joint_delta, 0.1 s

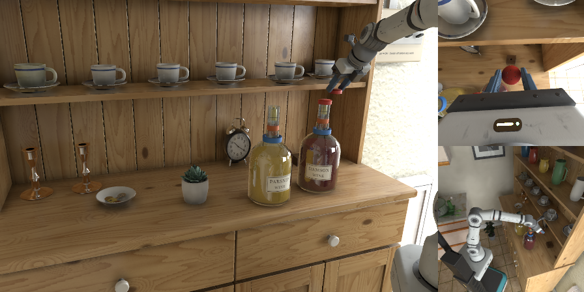R joints 66 11 95 19 38 -30, 351 -543 331, 43 -48 -77, -74 -67 0, 42. Torso joints 567. Base. Camera 340 780 521, 30 -90 -31, -95 -31 1

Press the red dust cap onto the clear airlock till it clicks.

R440462515446500586491
